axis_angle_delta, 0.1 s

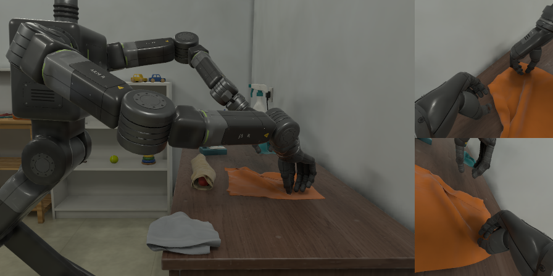R 629 -150 817, 8 11 -99, 62 78 14, 5, tips 15 37 124, 21 57 125, 4 57 125, -13 57 122, -28 60 109. L 590 15 888, 14 -17 -98, -96 20 -17, 22, tips 15 -28 125, 21 -65 125, 4 -65 125, -12 -65 122, -28 -68 109. Base. Camera 374 -993 1108, 4 98 -18, 100 -3 1

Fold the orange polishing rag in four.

right position: 0.0 0.0 -0.2; gripper: 0.8; thumb: -0.1 -0.3 0.1; middle: 0.0 0.0 0.0; ring: 0.0 0.0 0.0; little: 0.0 0.0 0.0
left position: 0.7 -0.4 -0.3; rotation: -0.27 -0.84 0.47 1.1; gripper: 1.3; thumb: 0.0 -0.5 0.0; index: 0.0 0.4 0.0; middle: 0.0 0.5 0.0; ring: 0.0 0.5 0.0; little: 0.0 0.5 0.0
base: 0.0 0.0 0.0
